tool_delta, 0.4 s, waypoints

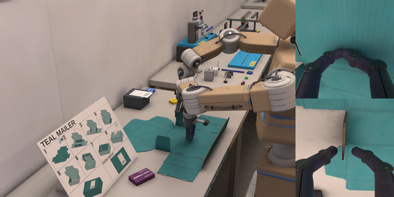R 133 795 1605, -13 99 6, -43 0 -90, 24, tips 0 -21 146, 0 19 147. L 176 846 1456, 7 96 26, -42 27 -87, 0, tips 0 2 142, 0 -7 146. Base. Camera 1662, -1 40 92, 100 3 0

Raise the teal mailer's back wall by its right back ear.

R500500500500500500490t500505500i500495500 L502504509499500500500t500482490i500535477 B500500500
